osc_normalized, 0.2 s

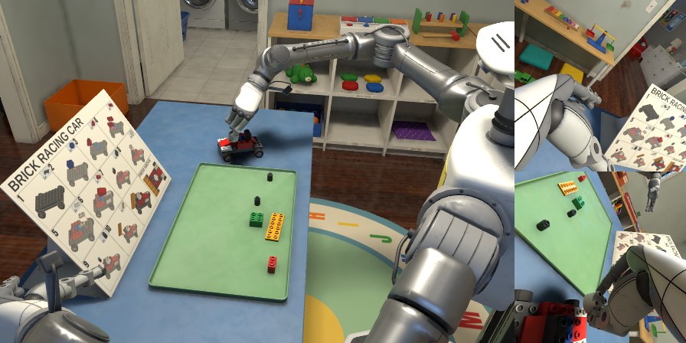R 715 -121 850, 40 21 -89, -33 94 7, 14, tips 15 29 134, 17 71 135, 7 48 68, -11 47 60. L 537 579 995, 47 -79 -40, -77 -59 26, 104, tips 9 10 133, 25 -112 135, 6 -113 135, -11 -113 131. Camera 88 778 1459, 43 -71 -56, -85 -53 2

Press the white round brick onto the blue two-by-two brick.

[0.020, -0.120, 0.047, -0.051, 0.019, 0.366, 0.99, 0.000, 0.000, 0.000, 0.000, 0.000, 0.000, 0.000, 0.000, 0.000, 0.000, 0.000, 0.000, 0.004, -0.005, 0.001, 0.000, 0.000, -0.001, -1.00, 0.000, 0.000, 0.000, 0.000, 0.000, 0.000, 0.000, 0.000, 0.000, 0.000, 0.000, 0.000]
